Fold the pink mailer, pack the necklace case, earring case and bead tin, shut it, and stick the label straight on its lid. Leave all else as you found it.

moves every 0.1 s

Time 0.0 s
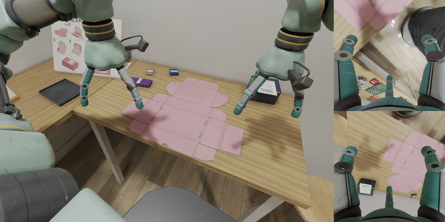C543 R566568340500600500417500556142t500418647i571541647m429541647e597518277 L468564344500600500583500444142t500582647i571459647m429459647e403530335 E534543

R500499498 L500498498
R500496498 L500496498
R500489498e498492502 L500489499e501491501
R500480498e498482502 L501480499e501481501
R500472498e498475502 L501472499e501473501
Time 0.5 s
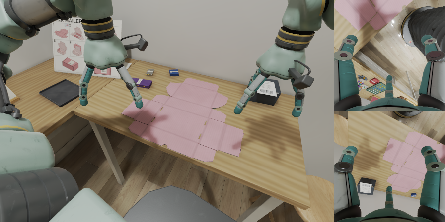C543 R566567340500600500417500556142t500418647i571541647m429541647e597518277 L467563344500600500583500444142t500582647i571459647m429459647e403530335 E534543

R501472498e498474502 L500472498e501473501
R501476498e499478502 L500476498e500477501
R501485499e499486502 L500484498e500485501
R500493499
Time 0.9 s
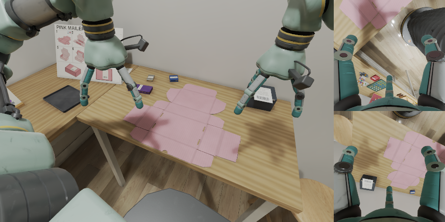C543 R566567340500600500417500556142t500418647i571541647m429541647e597518277 L468564344500600500583500444142t500582647i571459647m429459647e403530335 E534543

hold
hold
hold
hold
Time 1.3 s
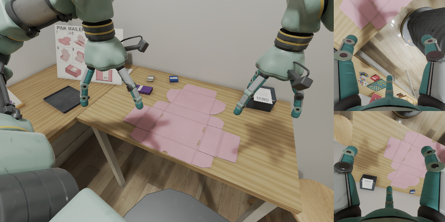C543 R566568340500600500417500556142t500418647i571541647m429541647e597518277 L467564344500600500583500444142t500582647i571459647m429459647e403530335 E534543

B499502502
B493510511
B483522526
B474534541
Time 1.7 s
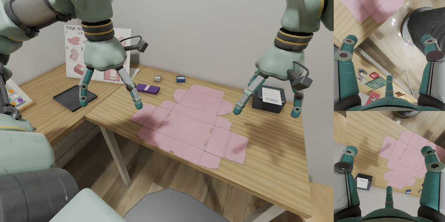C543 R565568340499600500417499556142t500418647i571541647m429541647e596518276 L466564344499600500583501444142t500582647i571459647m429459647e403530336 E534543

B468541549
B468543550
B472537544
B481525531
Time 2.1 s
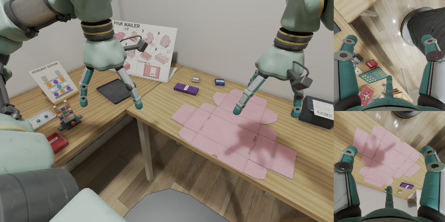C543 R567567340501600500417501556142t500418647i571541647m429541647e603518276 L468565344501600499583498445142t500582647i571459647m429459647e409531335 E534543

B491511514
hold
R508501498
hold
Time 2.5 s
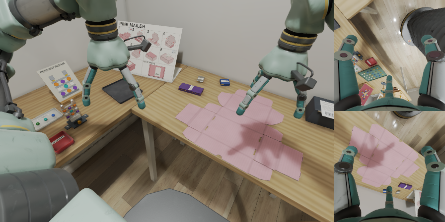C543 R567568340499600500417499556142t500418647i571541647m429541647e596518277 L468564344499600500583500444142t500582647i571459647m429459647e402530336 E534543

hold
hold
hold
hold
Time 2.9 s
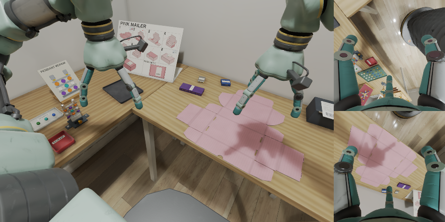C543 R566567340500600500417501556142t500418647i571541647m429541647e598518277 L468564344501600500583499444142t500582647i571459647m429459647e404531335 E534543

hold
hold
hold
hold
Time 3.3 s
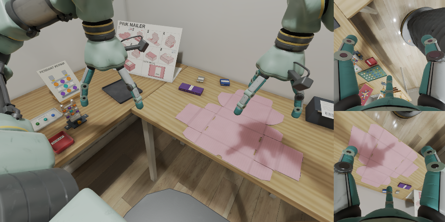C543 R566568340500600500417500556142t500418647i571541647m429541647e597518277 L467564344500600500583500444142t500582647i571459647m429459647e403530335 E534543

hold
R500499498 E491502
E467507
E436513
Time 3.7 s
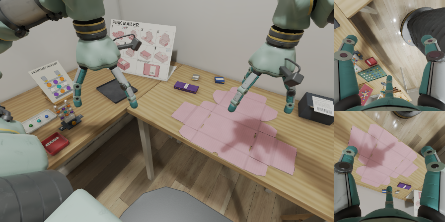C543 R562568342500600500415500553142t500418647i571541647m429541647e596518281 L464564343500600500585500447142t500582647i571459647m429459647e400530331 E532543

E412518
E408518
E427515
hold
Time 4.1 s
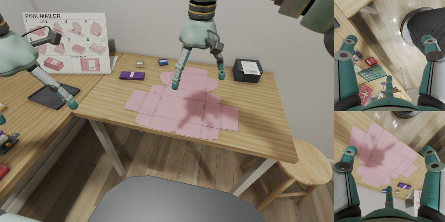C548 R518566358500600500402500518142t500418647i571541647m429541647e572517313 L426563322500600500598500482142t500582647i571459647m429459647e371529288 E510548

hold
hold
hold
hold
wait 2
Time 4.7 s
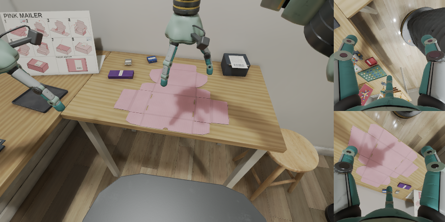C548 R513566358500600500401500514142t500418647i571541647m429541647e569517316 L423563319500600500599500486142t500582647i571459647m429459647e368529282 E508548

Lt500499499i497502500m487493492
Lt500483505i483510505m484491490
Lt500475507i483510505m485491490
Lt500475506i483510504m485491488
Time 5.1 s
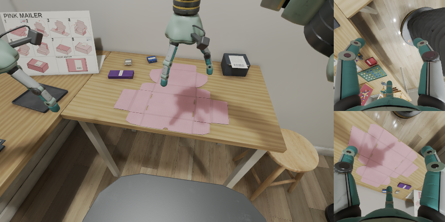C548 R513566358500600500401500514142t500418647i571541647m429541647e569517316 L423563319500600500599500486140t500567651i559466650m415451638e368529282 E508548

Lt500472502i483510502m488493488
Lt500469498i483510501
Lt500469495i483510500
Lt500470491i483510498m497498497
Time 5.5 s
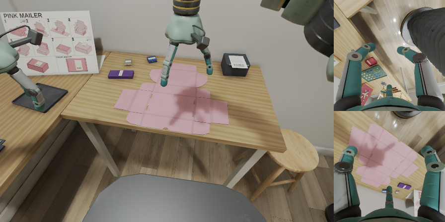C548 R513566358500600500401500514142t500418647i571541647m429541647e569517316 L423563319500600500599500486100t500524650i536479652m407446630e368529282 E508548

Lt500472487i483510497
Lt500474484i483509496
Lt500476481i484509495
Lt500479478i484509493
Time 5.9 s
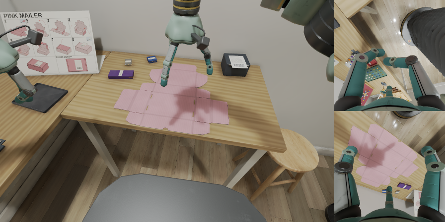C548 R513566358500600500401500514142t500418647i571541647m429541647e569517316 L423563319500600500599500486077t500490629i515491647m404444628e368529282 E508548

Lt500483481i485509492
Lt500487484i486508491
Lt500490488i486508490
L502498498t500495490i487508490
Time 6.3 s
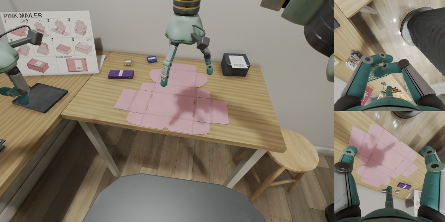C548 R513566358500600500401500514142t500418647i571541647m429541647e569517316 L423563319500600500599500486079t500472608i498501636m404444628e368529282 E508548

L502497498t500498492i489507489
Lt500500496i493504491
Lt500501497i495503492
Lt500501498i496502493
Lt500501497i496502493
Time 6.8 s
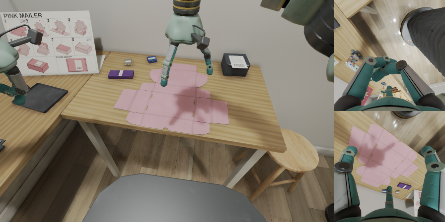C548 R513566358500600500401500514142t500418647i571541647m429541647e568517316 L423562319500600500599500486085t500472602i490506627m404444628e369529283 E508548

Lt500500497i496502493
Rt500499499i498499500m489507494 Lt500500498
Rt500514504i485491505m484509490
Rt500525507i483490505m484509490
Rt500525506i483490504m486508489 Lt500500501
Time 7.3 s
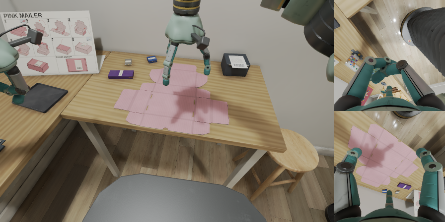C548 R513566358500600500401500514141t500431651i559534650m415549639e569517316 L423562319500600500599500486085t500473598i489507622m404444628e369529283 E508548

Rt500528503i483490503m488507490 Lt500500502
Rt500531498i483490501m492505491
Rt500531496i483490500m495503494 Lt500500502i498501498
Rt500530492i483490499 Lt500499503
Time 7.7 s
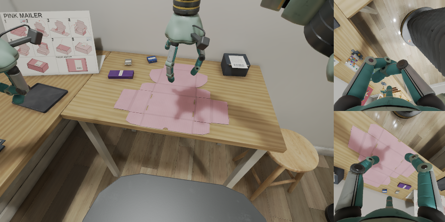C548 R513566358500600500401500514113t500465652i542524653m405555629e569517316 L423562319500600500599500486086t500472599i489507622m404444628e369529283 E508548

Rt500528487i483490497
Rt500527484i483491496
Rt500524481i484491495
Rt500521478i484491493
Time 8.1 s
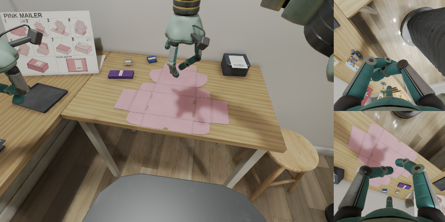C548 R513566358500600500401500514075t500502636i521512649m404555628e569517316 L423562319500600500599500486087t500471602i488507622m404444628e369529283 E508548

Rt500517480i485491492
Rt500514485i485491491
Rt500511487i486492490
Rt500506489i487492489
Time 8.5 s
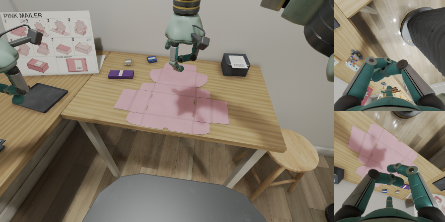C548 R513566358500600500401500514075t500526611i500500638m404555628e569517316 L423562319500600500599500486087t500471601i488508621m404444628e369529283 E508548

R502498497t500502492i489494490
Ri492496491
R502497497t500499497i495497492
Rt500499497i496498493
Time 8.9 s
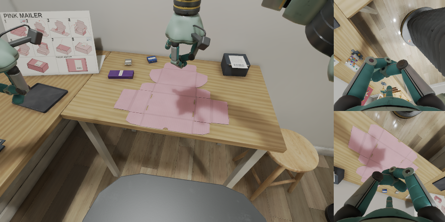C548 R513566358500600500401500514084t500528603i491495629m404555628e569516316 L423562319500600500599500486087t500471601i488508621m404444628e369529283 E508548

Rt500499497i496498493
Rt500500497i497498493
R502499499i497498494
R509503503499503500500 L503498509500486500500
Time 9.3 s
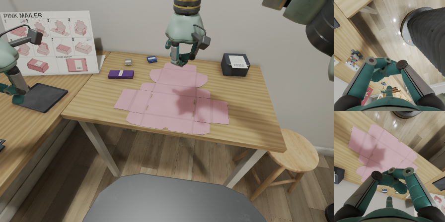C548 R513566358500600500401500514084t500527598i489494623m404555628e569516315 L423562319500600500599500486087t500471601i488508621m404444628e369529283 E508548

R519509509498507500500t500500501 L505496523499466501500
R527516513497510500500 L508497537498450502500
R530520515497511501500 L510498543497442502500
R531523513497511501500t500500502 L511502544498441502500
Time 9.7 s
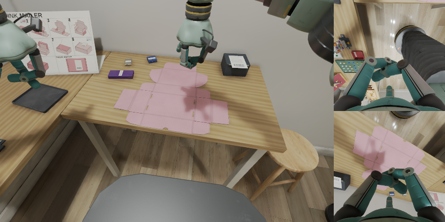C548 R520571362500600497403501523085t500527599i489493622m404555628e572520316 L425562329499600497594501534087t500471602i488508621m404444628e373526290 E508548

R530524510497511500500t500501502 L512506543499440503500
R528525508497510500500t500501502 L513511542499440504500
R527525507498510500500t500501502 L515515542499440504500
R526527506498509500500t500500502 L517520542499440504500
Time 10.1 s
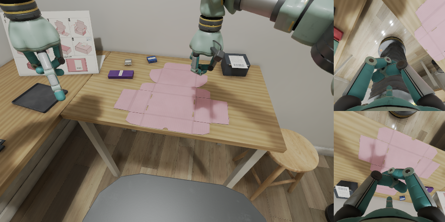C548 R531581366499600493407501537086t500529601i489493622m404555628e578526317 L429566346499600494540506591087t500471601i488508621m404444628e381527302 E508548

R527529504498509499500 L519524542499441504500
R526530503497508499500 L521528541499441505500
R525530502498508499500 L522532540500441506500
R524530501498508500500 L524536538500440507500
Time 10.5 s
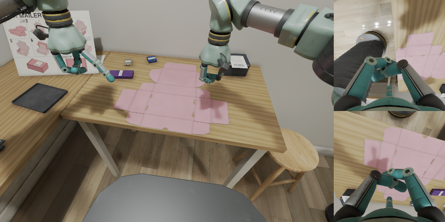C548 R540591367499599490411504546086t500528602i488492621m404555628e583532317 L436576361498600491470508595087t500471601i488508621m404444628e390533313 E508548

R523531500498508500500 L525540536500440507500
R523531499498508500500 L527544535500440507500
R522532499498507499500 L528548534500441507500
R522532498498507499500 L529552532500441507500e543534526
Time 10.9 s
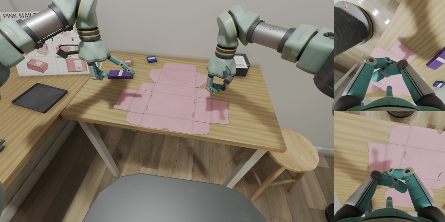C548 R547603368498599487416505554086t500529601i488493621m404555628e588540316 L445592374497599488415504552087t500471601i488508621m404444628e403544324 E508548

R521533497498507499500 L529554530500441508500e545534522
R521532496498507500500 L530556528500441509500e549533520
R521532496498507500500 L530558526500441509500e553534518
R516524497 L523545519501455507500e543526513
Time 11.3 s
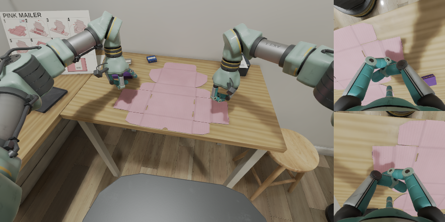C548 R554614367497599485421507561086t500529602i488493621m404555628e591547315 L455612384497599484401494485087t500471601i488508621m404444628e418556331 E508548

R510513498499503499500 L513525510501474504500
hold
hold
hold
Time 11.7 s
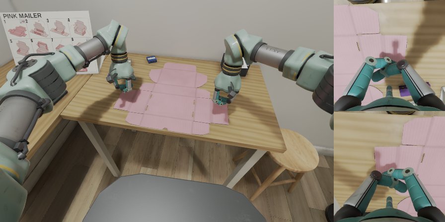C548 R556617367498599484422508562086t500529602i488493621m404555628e592549315 L457617385497599484405492471087t500471601i488508621m404444628e424560333 E508548

hold
hold
R500499499
hold
hold
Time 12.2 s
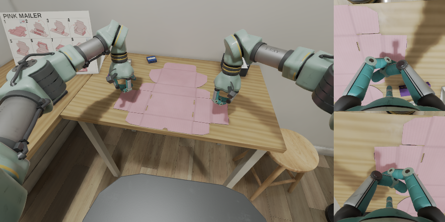C548 R556617367498599484422508562086t500529601i488493621m404555628e592549315 L457617385497599485405492471087t500471601i488508621m404444628e424560332 E508548

R499510499 L500510498
R499522499 L500521498
R499530498 L500529498
R500528498 L500528498
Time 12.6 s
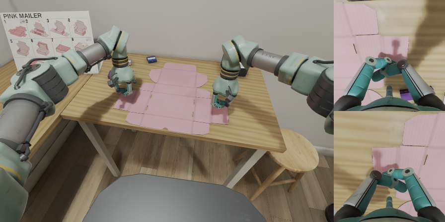C548 R555623367498599484422508562086t500528602i488492621m404555628e591553315 L457623385497599484405492471087t500471602i488508621m404444628e424563332 E508548

R500523496 L499524496
R500518494 L499518494
R499511490 L498511490
R499504486500499500500m498501498 L497504486m498499498
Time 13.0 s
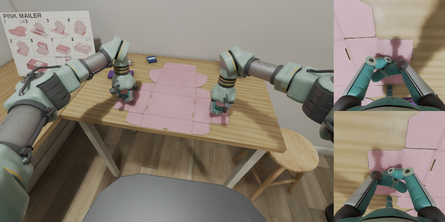C548 R555630366498599485422508562087t500529601i488493621m403556627e592558315 L456630384497599485405493471088t500471601i488508621m403444627e423568331 E508548

R500502478498497501500m497501497 L493502478498503501500m498499498
R501500470496494501500 L490499472497506501500
R503498464495491501500m499501499 L486497467495509501500m500501501
R504497459494489500500m501500501 L484496463494510501500m502502503
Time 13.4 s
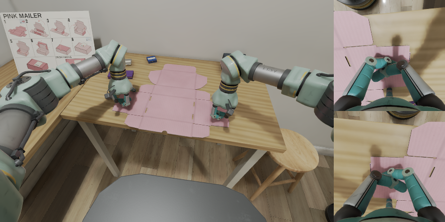C548 R555630358498599484418508557089t500528602i488492621m400557624e598558312 L453630377496599485403492476091t500471601i488508621m399442624e415569328 E508548

R505496458494488500500m503499503 L483496462494511502500m504503504
R506495458494488500500m505498505 L483495462495512502500m503501502
R506496459494488500500m505498505 L483496462495512502500m504501503
R506496460494488500500t500499500m505498505 L483497463494512502500m505501504
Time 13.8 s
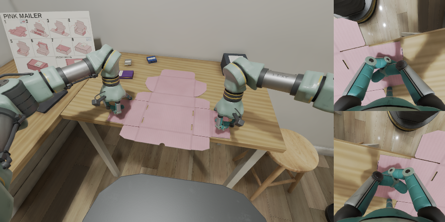C548 R557628345501598479411510544088t500529600i489493622m401558625e605556308 L448628365492598482401490490088t500471600i489507622m403444627e405567323 E508548

R505497464494488500500m505497505 L485497466494511502500t500501500
R504497468494489499500 L486498470495509503500t500502500m503500502
R503498474495492499500 L490498476495507502500m502500501
R503498480496494499500t500500502m505497505 L492498482496505502500t500501501m501500501
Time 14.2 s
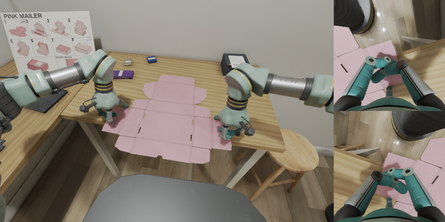C548 R558627335504597476406512533087t500528599i488493622m402556626e610554305 L443627355488597479401488501087t500472599i489507622m403443627e398566320 E508548

R503494490498496500500 L496493491498504501500m500499500
R503487497500497500500t500500503 L498487498500503500500t500500502m499500499
R505476496502495501500 L496475498502505499500t500500503m500501501
R506467491503493501500m500501500 L492467494503507498500
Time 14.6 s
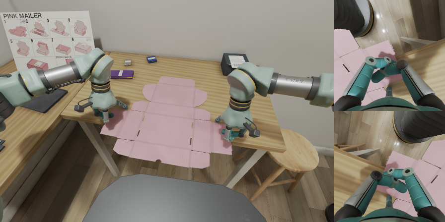C548 R560624332505597476405512528085t500529601i488493621m406554630e612552304 L441623352487597479401488507088t500471600i488508622m402443626e396563318 E508548

R506468486503492501500m497502497 L491468490503508498500t500500503
R504474487502493501500 L492475489502507498500
R503485492 L496485493m499500499
R501493497501498500500 Lm499499498
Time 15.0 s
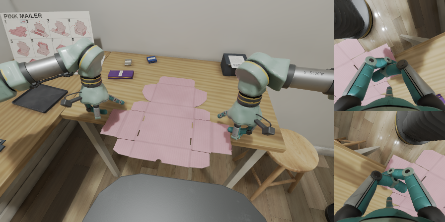C548 R561615328506598480403510521087t500529602i488492621m404556628e615546301 L439615350487598483402490514089t500471602i488508621m402443627e391558316 E508548

Rm499500499
Lm497498496
hold
hold
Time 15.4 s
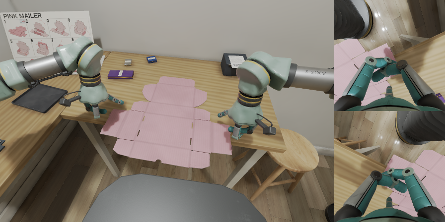C548 R561614328506598480403510520087t500529602i488492621m403556627e615545301 L438614350488598483402490515088t500471601i488508621m403444627e391557315 E508548

hold
R479498511503481503500t500474530i534521524m556468521 L494503474502517497500
R457497523505462506500t500437544i552531526m557467519 L488507450504534494500
R439496532508447508500t500427536i547528517m540477510 L489513433506545490500
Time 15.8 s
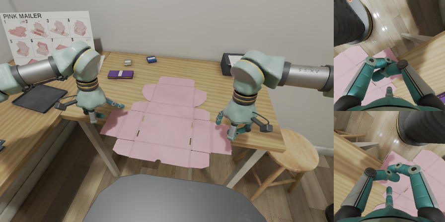C548 R555614331507599484400507502040t500503632i514508642m443533647e610545304 L436615343488598487405492530089t500471602i488508621m402443626e385558310 E508548

R435496533508445509500t500446515i532519505 L496518434507546486500
R437499533508446508500t500475502 L511525442507542481500
R441502532507449508500 L525531450506537478500
R445506531505453506500 L536535458505530476500
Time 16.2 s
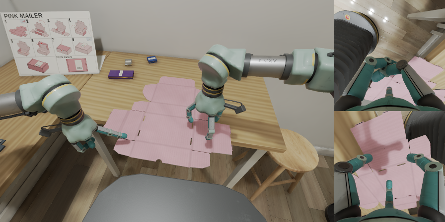C548 R534614344503600496419501442087t500450646i545526647m454526647e594543315 L440624323504600499432503573089t500471601i488508621m402443626e374562295 E508548

R448509529503456505500t500498500 L540537465505523476500
R450512527502460503500 L539538472504512477500
R452514525501463502500 L538539478503502479500
R456516522501467501500 L537540482502494481500
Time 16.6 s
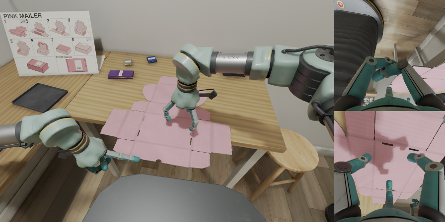C548 R516618354500600499457499410089t500448646i545526647m454526647e576545320 L453637313530595501451515586089t500471602i488508621m402443626e371570287 E508548

R463517519501472500500 L537541484502490483500
R476517512501481500500 L537541485501488483500
R488516506 L537538488501488484500
R497517501 L537526497501489487500
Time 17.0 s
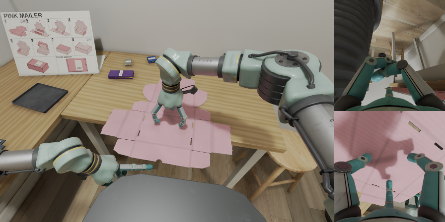C548 R506623359500600499481499402089t500448646i545526647m454526647e563549322 L465650308547588506445523580089t500471601i488508621m402443626e374583283 E508548

R501516499 L534512507502490492500
R501511499 L525494511501493498500e515515514
L513480510500498503500
L501467509498504511500
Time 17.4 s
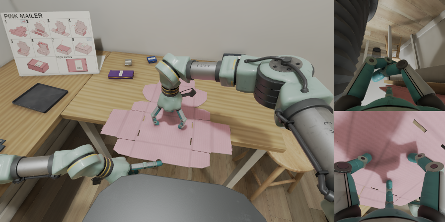C548 R505628360500600499482499402089t500448646i546527646m455526646e562551323 L476652311553584512439527574089t500471601i488508621m402443626e378590286 E508548

L493458510497509519500
Ri499499500 L491451512495509526500m496499496
L492446513494507531500m494500495
L496444512493499534500m493501495e555456576
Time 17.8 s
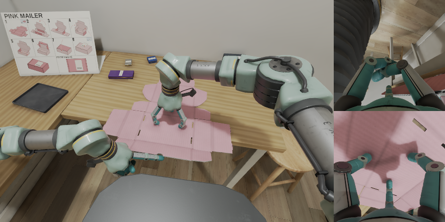C548 R505627360500600499482499402088t500448646i547526646m455526646e562551323 L473638315530595504441515579087t500471602i488508621m404443629e386582303 E508548

Ri498500501 L501443512493491534500m494503496e565450574
Ri498501501 L507446515493482531500m496504498e568451563
L512453520493478527500m498504499e562459548
Ri498501501m499501501 L514469532494483519500m500503500
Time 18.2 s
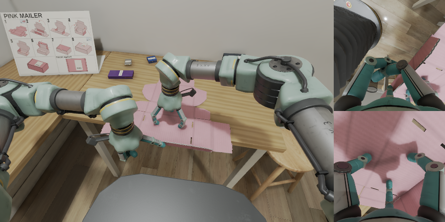C548 R505627360500600499482499402088t500448646i546525646m455525646e562551323 L473621319493600498428497569086t500471601i488508621m405447630e407566325 E508548

Ri498501501 L513485541496490513500m500501500
L509500542498496507500m497499497
Ri499502501 L506508535499499504500m493499495
Rm500503501 L503509522m492500494
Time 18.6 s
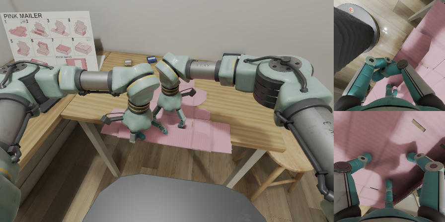C548 R505627360500600499482499402088t500448646i545525647m454525646e562551322 L476618331482598492424491564084t500471602i488508621m409444632e417560331 E508548

L501504508m490503494
Ri499503501m499504501 L497493484500498503500m489506494
L493485463
Ri499503500 L485490450m490506495
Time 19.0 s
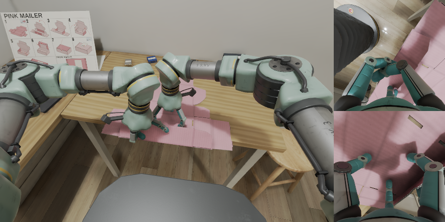C548 R505627360500600499482499402088t500448646i545525647m455525647e562551323 L476618331482598493425491565087t500471601i488508621m403446628e417560331 E508548

Rm499504500 L475503451500500502500m494501495
Ri500502500 L460515468500502499500m499495497
L449518488500505497500m506493501
L454514500m503493499
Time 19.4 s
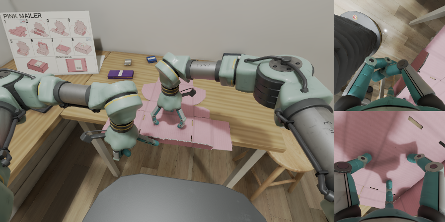C548 R505627360500600499482499402088t500448646i544526646m454526647e562551322 L463620316482598494426490566090t500471602i488508621m399445625e404563324 E508548

L468509503500504498500m500497499
Ri500502501 L485503501t500501500m497498496
Rm499503501 Lt500502499m498499497
Lm501501501
